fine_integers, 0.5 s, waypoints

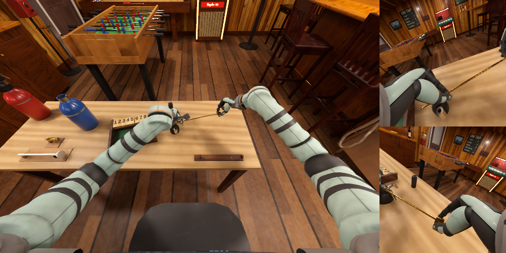R 572 -148 116, -11 40 -91, 97 26 0, 5, tips 12 26 104, 13 50 106, 6 37 55. L 521 38 113, 11 -40 -91, -97 -26 0, 0, tips 13 -33 105, 14 -43 105, 5 -38 55. Base. Head 0 46. Camera 138 -1 581, 60 0 -80, 0 -100 0
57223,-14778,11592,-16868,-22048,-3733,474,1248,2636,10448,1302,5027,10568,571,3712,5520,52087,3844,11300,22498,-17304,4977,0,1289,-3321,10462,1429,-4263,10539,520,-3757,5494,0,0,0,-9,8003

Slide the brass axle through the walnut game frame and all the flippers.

57403,-14722,11455,-16873,-22041,-3698,0,1265,3416,10255,1402,4215,10341,565,3709,5503,52248,3965,11203,22485,-17289,4962,30,1353,-3971,10251,1522,-3623,10356,520,-3707,5526,5973,5934,17,-26,8016
